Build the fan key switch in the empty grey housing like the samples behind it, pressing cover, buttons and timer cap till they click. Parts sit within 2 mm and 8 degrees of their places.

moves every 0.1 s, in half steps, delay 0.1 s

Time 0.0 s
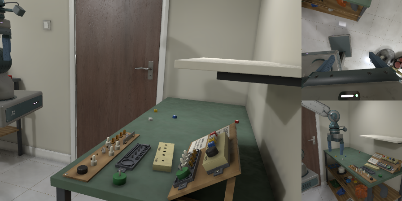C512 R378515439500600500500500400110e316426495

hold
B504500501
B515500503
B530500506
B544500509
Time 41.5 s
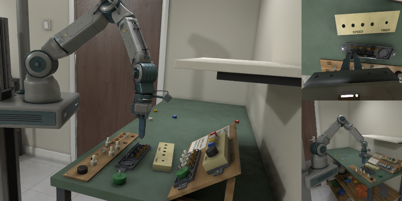C512 R497580459500600500488500401012e457459509

R500524500
R499512502
hold
hold
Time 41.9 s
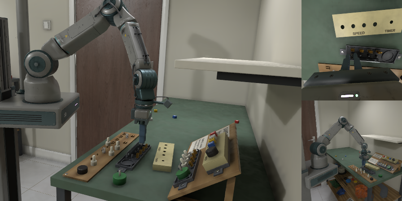C512 R497584459501600501487501401012e459462508

R499502497
R499506497
R499510497
R500514500e509512505
R500516500e511512505
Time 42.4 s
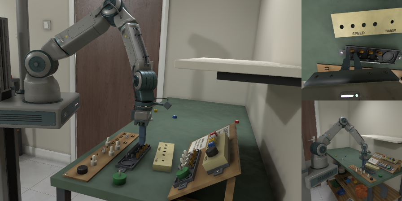C512 R497586459501600501487501401012e460463507

R500516500e508512502
R500510500e504506497
R500504500500502500500e501502498
hold
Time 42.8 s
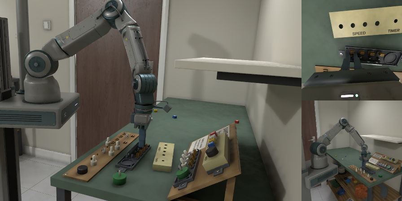C512 R497588459501600501487501401012e461465507

hold
hold
R500500500500500500510
R500500500500500500507
hold
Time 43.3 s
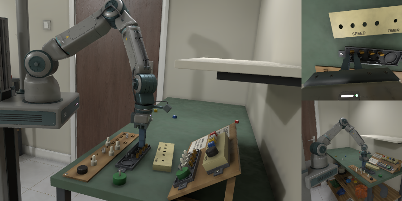C512 R497588459501600501486501401022e461465507

hold
R500492500
R500476500
R497460501500498500500
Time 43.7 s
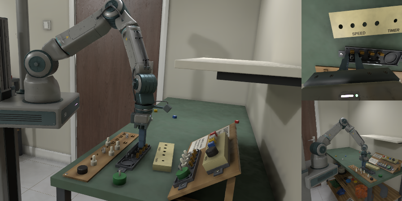C512 R497588459501600501486501401019e461465507

R491450500
R470454502500492500500
R435466505500486500500
R410484508500480500500
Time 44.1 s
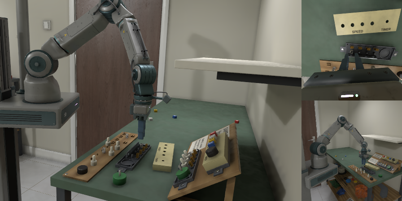C512 R495579459501600501489501401019e456458509

R404500507500480500500e458458485
R423514506500484500500
R451520504499490502500
R479518502499494502500
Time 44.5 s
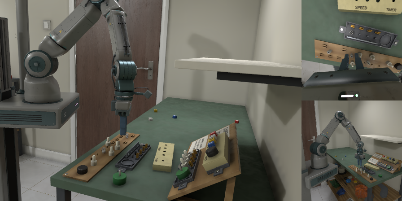C512 R477578460501600500501500400019e448450506

R493510501
hold
hold
hold
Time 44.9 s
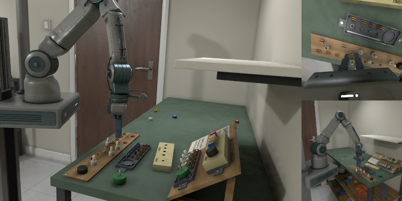C512 R474580460501600500504500400019e448450504

R500516500
R500532500
R500538500
R500532500
R500518500
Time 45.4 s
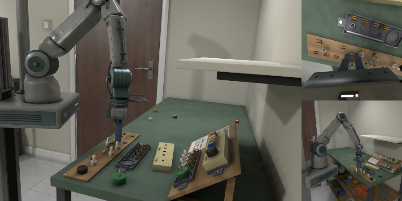C512 R475585460500600500504500400019e451453502

hold
hold
hold
R499500502501500498489
hold
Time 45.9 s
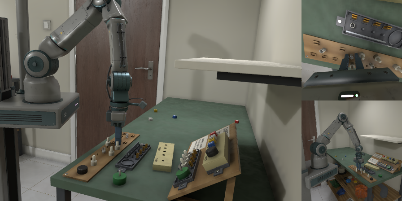C512 R475588460501600500504500400019e452454501

R500500500500500500500
hold
R500494500
R500482500
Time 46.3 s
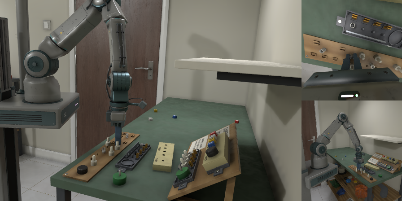C512 R475588460501600500504500400011e452454500

R500466500
R500452500
R509450496500504500500
R523458489500512500500
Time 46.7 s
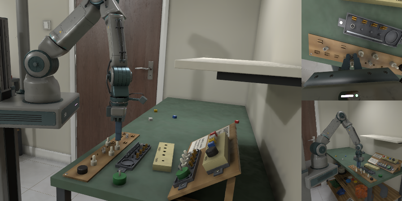C512 R475582460501600500504500400011e448450503

R547472479500524500500e518516523
R570486468500536500500
R581500465500540500500
R575512467500536500500
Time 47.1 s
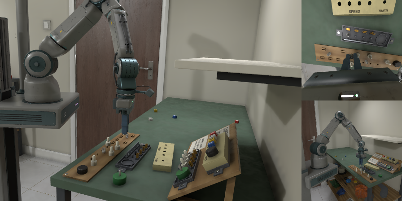C512 R483575457501600500489500401011e450452507

R553524475500524500500
R527534487500514500500
R509538496
R503534499
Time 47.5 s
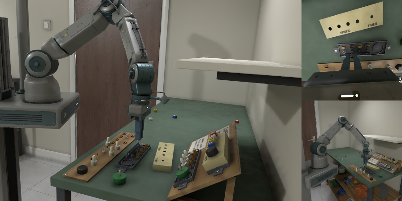C512 R494580452500600500471500404011e459461506

R500522500
hold
hold
hold
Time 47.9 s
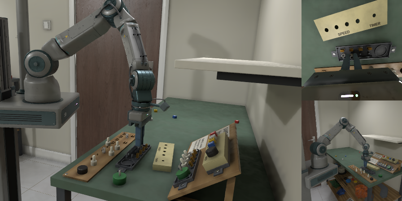C512 R495585452500600500470501405011e461464505

hold
R500504500
R500506500
R500510500
R500512500
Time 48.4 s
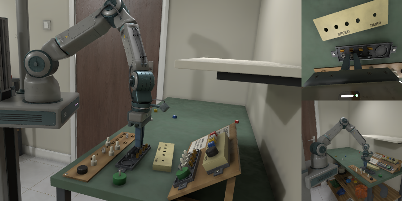C512 R495585452500600500470501405011e461464505

R500516500
R500516500
R500510500
R500504500
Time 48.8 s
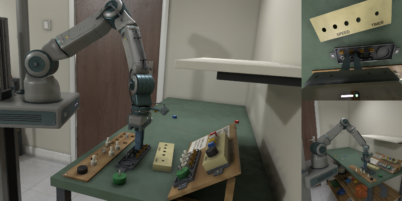C512 R495588452500600501470501405011e462466504

hold
hold
R500502500500502500510
R500502500500502500509
R500500500500500500500
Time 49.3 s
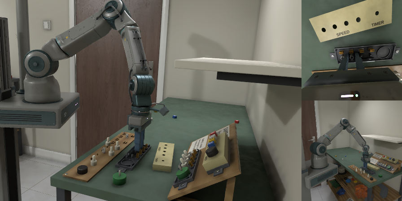C512 R495589452500600500469501405021e462466504

hold
R500490500
R500478500e495490511
R498464499e488482514
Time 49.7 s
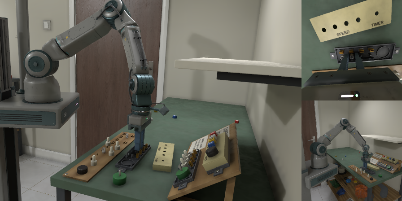C512 R495587452500600501470501405020e462466504

R496454498e482476513
R480454494e475468505
R453462487e469462495
R421474480e463458484
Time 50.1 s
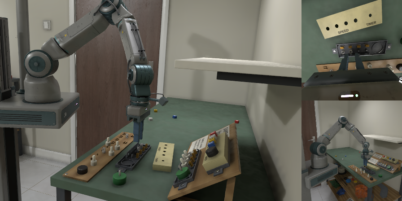C512 R492579451501600500470500405020e459461506

R397486470e461458471
R393498468e464464461
R404510473e472474459
R429518481500500500500e485488463
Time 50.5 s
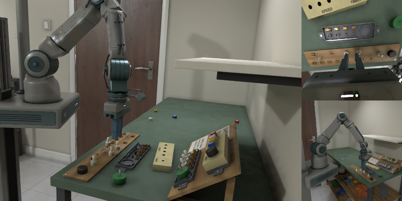C512 R473577445501600500470501405020e451453501

R456522489e498500474
R482518495
R494510499
hold
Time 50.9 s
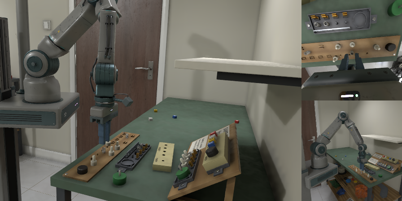C512 R465580443501600500470501405020e449452495

hold
hold
R500516500
R500532500
R500538500
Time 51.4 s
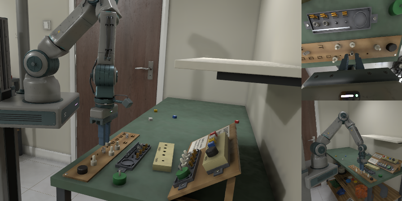C512 R465582443501600500469500405020e450452494

R501530498
R500518500
hold
hold
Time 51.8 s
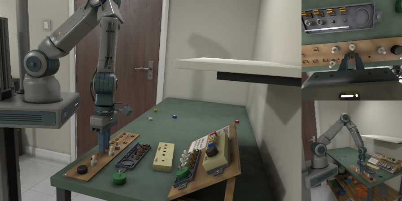C512 R465588443501600500470500405020e453456491

hold
hold
R500500500500500500488
hold
hold
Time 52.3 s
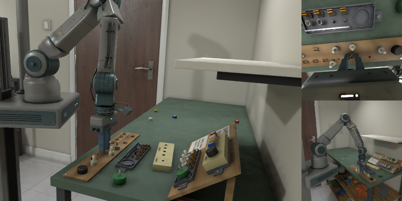C512 R465588443501600500469500405012e453456491

hold
R500496500500500500496
R500486500
R500472500
R500458500
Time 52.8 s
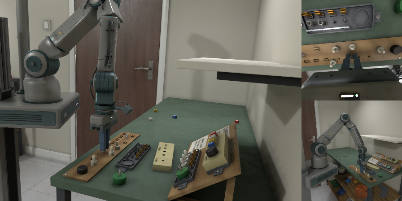C512 R465585443501600500469501405012e451454492

R504448500
R524452501
R548464502
R583480504e526522533
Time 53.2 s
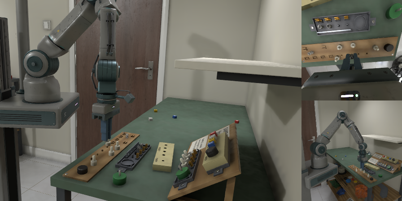C512 R468577443501600500470501405012e448451496

R606492505e540538532
R606506505e545546521
R588518504e540544509
R555530501
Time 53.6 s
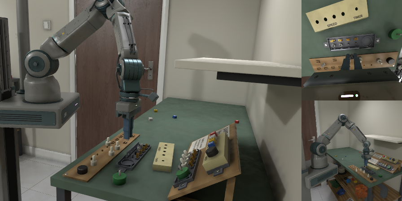C512 R489576444500600500470500405012e457459502

R527540500
R507538499
R503530499
R500516500
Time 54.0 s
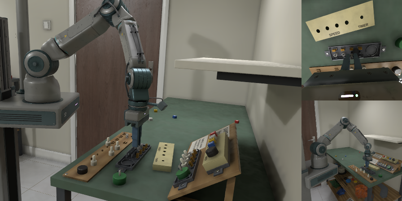C512 R492583445501600501470501405012e460464501

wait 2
R500500500
hold
R500502500
R500504500
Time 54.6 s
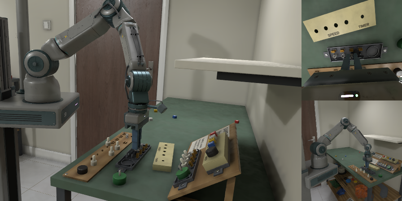C512 R492585445501600500470501405012e461465500

R500508500
R500512500
R500514500
R500516500
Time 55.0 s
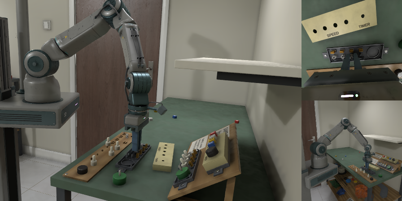C512 R493586445501600500470501405012e462466500

R500514500
hold
hold
hold
R500500500500500500510
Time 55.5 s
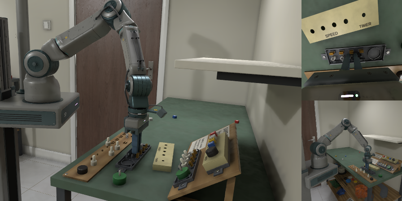C512 R493588445501600500470501405012e463467499

R500500500500500500509
hold
hold
R500492500
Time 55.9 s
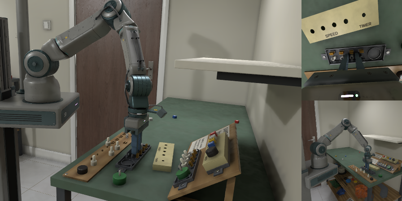C512 R493588445501600500470501405021e463467499

R500480500
R499466502
R497458501
R495456513
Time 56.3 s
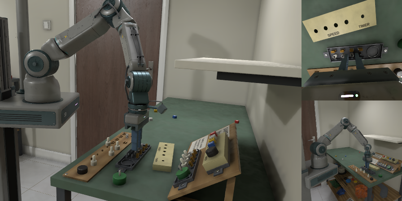C512 R492583445501600500470501405021e460463500

R489462535e479470536
R481472567e473466553
R472482594e464462562
R468490607e457460566
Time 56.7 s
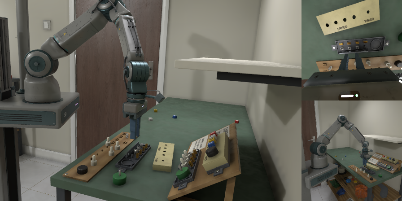C512 R490577454501600500470501405021e456458506

R467498613e458464564
R469508605e466474557
R474514590e475484545
R482518562e487494529
